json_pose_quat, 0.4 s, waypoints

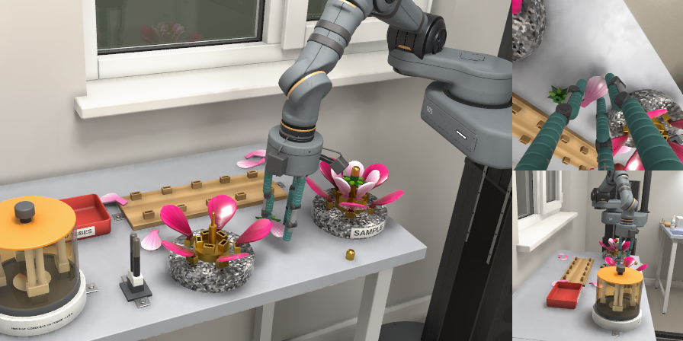R 550 146 51, 5 -2 -100, -20 98 -3, 38. Base. Camera 950 1155 746, -28 -84 -47, -96 28 7
{"arm": {"position": [0.550, 0.146, 0.051], "rotation": [0.023, -0.100, 0.995, -0.014], "gripper": 0.038}, "base": [0.000, 0.000, 0.000]}

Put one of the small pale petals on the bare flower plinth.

{"arm": {"position": [0.550, 0.149, 0.102], "rotation": [0.062, -0.034, 0.995, 0.063], "gripper": 0.025}}
